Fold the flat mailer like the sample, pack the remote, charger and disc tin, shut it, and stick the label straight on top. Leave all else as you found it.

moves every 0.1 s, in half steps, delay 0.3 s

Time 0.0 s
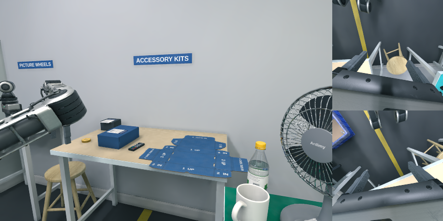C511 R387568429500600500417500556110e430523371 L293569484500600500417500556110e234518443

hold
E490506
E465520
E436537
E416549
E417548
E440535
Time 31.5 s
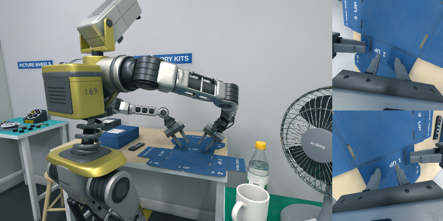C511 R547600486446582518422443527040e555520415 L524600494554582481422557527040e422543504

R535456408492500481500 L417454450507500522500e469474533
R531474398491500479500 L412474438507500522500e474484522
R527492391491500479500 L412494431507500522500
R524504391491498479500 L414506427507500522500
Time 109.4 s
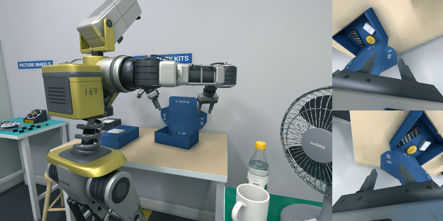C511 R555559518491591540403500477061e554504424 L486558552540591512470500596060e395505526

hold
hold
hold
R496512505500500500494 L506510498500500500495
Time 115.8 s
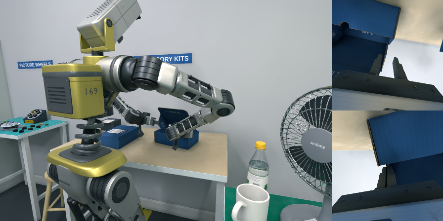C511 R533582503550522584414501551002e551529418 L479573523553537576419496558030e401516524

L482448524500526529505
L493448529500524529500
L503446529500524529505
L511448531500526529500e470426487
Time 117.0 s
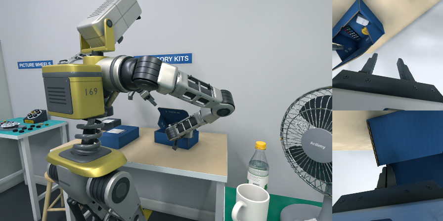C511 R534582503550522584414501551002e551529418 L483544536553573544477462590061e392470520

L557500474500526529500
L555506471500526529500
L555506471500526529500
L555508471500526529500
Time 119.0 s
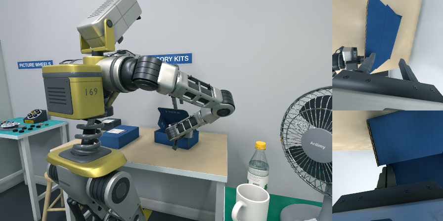C511 R534582503550522584414501551002e551529418 L516550515514597522552474582066e438480504

L499556498498500501500e512526500
L503552508e512524497
L504546509
L503542508502500499479
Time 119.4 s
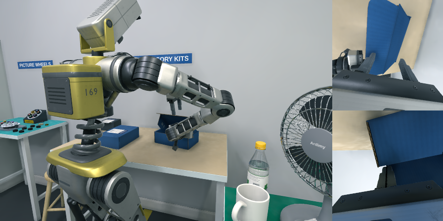C511 R534583503551521584414501551002e551530418 L514559511513597518553478582066e438485505

L506536513
L512528521504500499482
L515522526511500495500
L513518523518500488485e498508504
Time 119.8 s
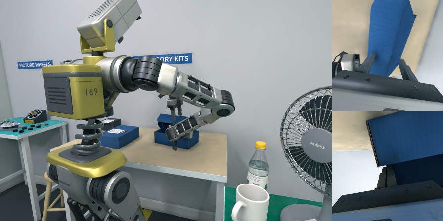C511 R534583503551521583415502552002e551530418 L515568512513598518552478582046e440489505

L507508514515500490500e494504506
L502510506507500496500e498508504
hold
R496498501503498501514 L501508504500500500500
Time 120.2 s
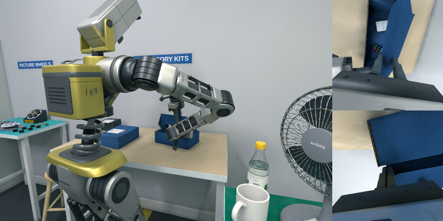C511 R534583503551522583415502552002e551529418 L517570516518595527551468580025e440491505

hold
R500502500501498502500
hold
R499502496
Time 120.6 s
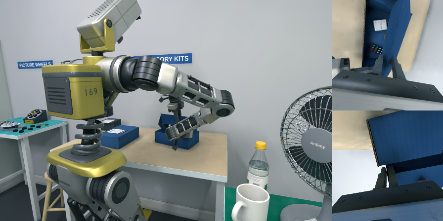C511 R533582503551521583415501552016e550530418 L517570516519594528551466579025e440491505

R486496476e503496493
R475490454498498501504e508494483 L501508504502500499500
R478490445489492505500e519478463 L497516499509500496500e498506504
R489494443478486510504e529460445 L494524494519500490500e493508507
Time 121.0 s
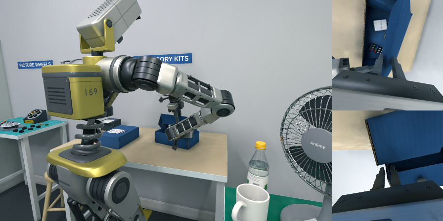C511 R533582502550521584414501551016e551529417 L517570516519594528551466579025e440491505

R507490445472484511500 L492530491526500485500e494508506
R519488449470482513504 L492534491528500481500e499520506
R531484453471482514500e520438396 L492536491530500480500e503528505
R535484458473484513500e508448392 L492536491530500480500e503540498
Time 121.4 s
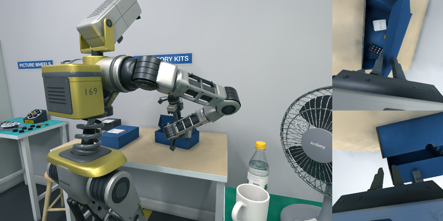C511 R529580490543532584411502545024e556522407 L516572515524590537549456576025e439492506

R532486469478486510500 L493536493528500481500e506552498
R524488482484490508500 L494532492525500483506e503554498
R513494491492494506500 L492524488503500498500e494546506
R505498497497498502503 L489514483482500512516e481524515
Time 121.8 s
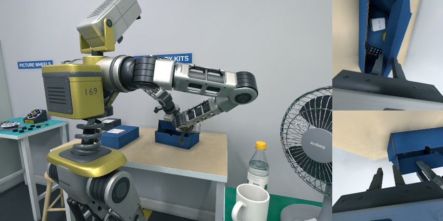C511 R536577480529552580406501534028e559510387 L515578512536575555541434564025e440499507

Re499502498 L488508482470500520500e480510518
L490504485467500522514e484500513
R502504499 L489506483467500522500e493500507
L489504483468500521510
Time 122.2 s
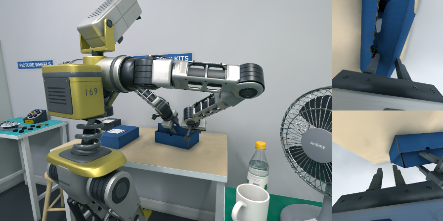C511 R538575478524558578405500530031e558507383 L513582510535576554541435564044e437505509

L489512483471500517500
L492516488477500513500
L493526490485500510500
L494532492
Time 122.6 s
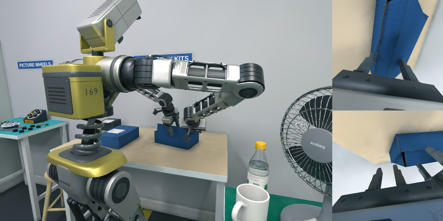C511 R538575478525558578405500530031e558508383 L511583506523591535549459577068e436505510

L497534495497500502500
L498530497
L499518498
hold
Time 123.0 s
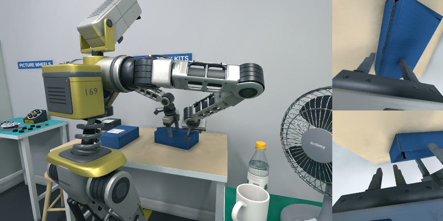C511 R538575478525558578405500530031e558508383 L510588505518595526551468580068e436509509

L499504498
hold
R499500503 L499502498
R498498518492504503500 L498490497
R497496535483506507500 L496472493
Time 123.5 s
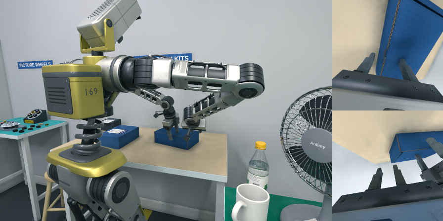C511 R538575478525558578405500530031e558508383 L510591505518595526551468580068e436511509

R494492552476508511500 L494440499
R492490560473510513500 L492416503e488444515
R490490564471512514500 L476410511
R490492564468512514500 L457422521503500501500
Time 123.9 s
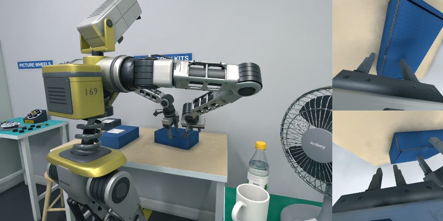C511 R537575485525566570406499534031e560505393 L509585504518595525551469580068e435507510

R490492564468512514500 L435454543508498494500
R490490564469512515500e473460597 L421484559517498489500
R490492564469514515500 L416500569524498486500
R490490564469514515500 L419502573526500485500e413484531
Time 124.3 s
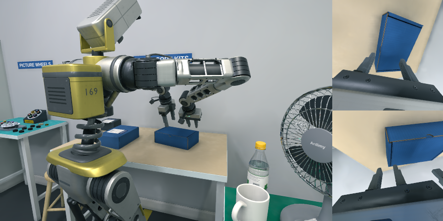C511 R535573499523582552409498542031e558498414 L500569508519594528550466579068e425496517

R489492563469512515500 L421502576525500483500e409488526
R490492562471512514500 L421502576523498485494
R491494552476510511500 L421502576524498486500
R493494536484506508500 L420500574524498486495
